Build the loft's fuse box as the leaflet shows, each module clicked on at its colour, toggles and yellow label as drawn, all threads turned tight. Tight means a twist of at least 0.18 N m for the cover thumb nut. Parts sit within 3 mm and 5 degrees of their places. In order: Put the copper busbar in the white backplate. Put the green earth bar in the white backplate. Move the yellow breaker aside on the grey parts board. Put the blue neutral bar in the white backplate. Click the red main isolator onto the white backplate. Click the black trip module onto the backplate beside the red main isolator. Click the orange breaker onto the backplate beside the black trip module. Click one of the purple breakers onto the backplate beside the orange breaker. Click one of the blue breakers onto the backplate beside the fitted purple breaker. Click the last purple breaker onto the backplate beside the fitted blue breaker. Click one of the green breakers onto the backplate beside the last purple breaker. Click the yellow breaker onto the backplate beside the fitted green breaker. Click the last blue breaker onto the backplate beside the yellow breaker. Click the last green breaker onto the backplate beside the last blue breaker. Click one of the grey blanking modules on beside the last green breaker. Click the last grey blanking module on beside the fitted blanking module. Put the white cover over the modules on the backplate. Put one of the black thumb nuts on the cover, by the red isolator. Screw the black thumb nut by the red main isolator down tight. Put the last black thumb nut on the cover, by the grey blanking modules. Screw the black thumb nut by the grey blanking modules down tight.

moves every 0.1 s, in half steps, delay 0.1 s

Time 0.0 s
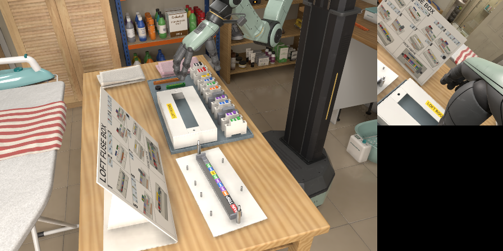C536 R504621497500600500409500459115t519487648i527625649m505626650r484626645e574616565

hold
Rm500498500
Ri497500500m500477498r500488501
Ri495500500m501448482r500451492
Ri493500499m502435455r502430465
Rm502452449r503439437
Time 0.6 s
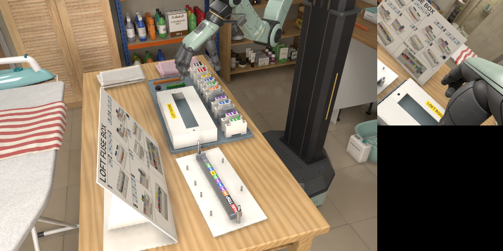C536 R504621497500600500409500459100t519487648i524624649m506587641r483594644e574616565

Rm502479463r504470444
hold
Rm501498492r500500491
Ri499500500m500499494
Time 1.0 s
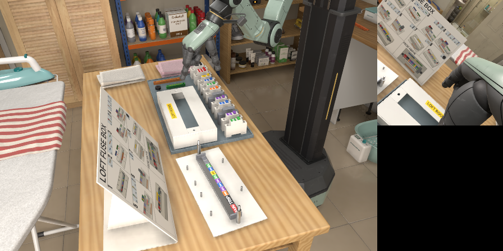C536 R504621497500600500409500459081t520487647i520621650m508553595r487548581e574616565

R496502510500494500500t500503501i500497500
R491506526500484500500t500507501i500494500
R484512543500476500500t500510501i500491500
R478514555498468500500t500511501i500491500
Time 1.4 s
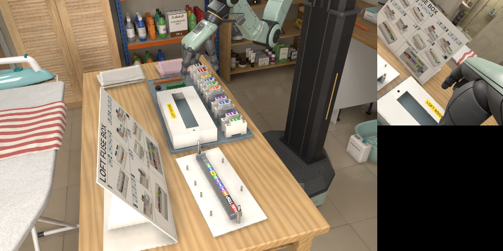C536 R503622500500600500412500452073t520492649i520615650m508552589r487548580e574617567

R477516561498464500500t500510500i500490500
R477518563498464500500t500511500i500489500
R477518561498466500500t500510500i500489500
R477516561500466500500t500510500i500489500
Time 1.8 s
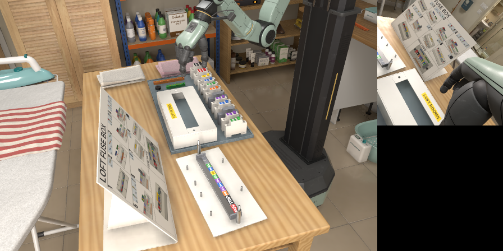C536 R498626514499600499428499430053t520505649i520602650m508552589r487548580e571621578

R477518561500464500500t500510500i500490500
R477518561498464500500t500509500i500495500
R477516561498464500500t500509500i500497500
R477516561500464500500t500507499i501490498m500500499r500500498
